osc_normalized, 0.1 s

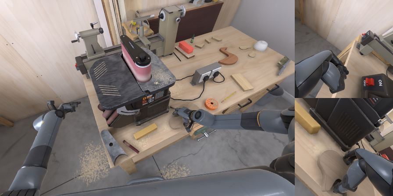R 484 -273 795, 5 -8 -100, 89 46 1, 82, tips 17 -1 123, 29 105 123, 6 91 125, -13 40 65. L 617 360 889, 51 -75 -42, -59 -67 46, 0, tips 23 -44 81, 23 -47 124, 6 -44 75, -13 -40 67. Base. Head -7 54. Camera 122 -9 1581, 58 -7 -81, -12 -99 0

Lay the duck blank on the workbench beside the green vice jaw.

[0.001, 0.007, 0.003, 0.000, 0.000, 0.000, -0.63, 0.000, 0.000, 0.000, 0.000, 0.000, 0.000, 0.000, 0.000, 0.000, 0.000, 0.000, 0.000, 0.000, 0.000, 0.000, 0.000, 0.000, 0.000, 1.00, 0.000, 0.000, 0.000, 0.000, 0.000, 0.000, 0.000, 0.000, 0.000, 0.000, 0.000, 0.000, 0.000, 0.000, 0.000, 0.000, 0.000]
